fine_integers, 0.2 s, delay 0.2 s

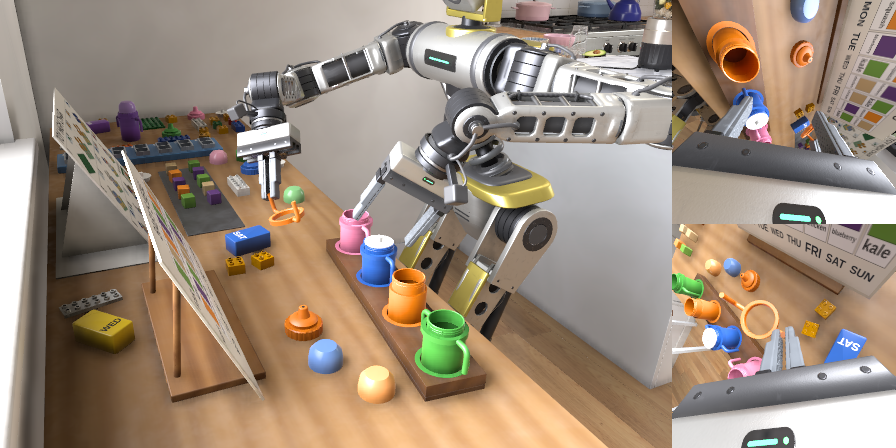R 523 102 143, 19 59 -79, 74 -61 -28, 6. L 421 357 168, 39 -35 -85, 82 -29 50, 84. Base. Camera 821 1077 543, -37 -83 -42, -92 40 1
52279,10228,14253,-23763,-9988,-5773,638,42058,35714,16837,21610,14364,1851,8371,0,0,0

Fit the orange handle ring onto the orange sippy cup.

48543,5830,16154,-23130,-4745,-3353,38,42444,25445,18247,20149,9641,2757,8371,1,3,0
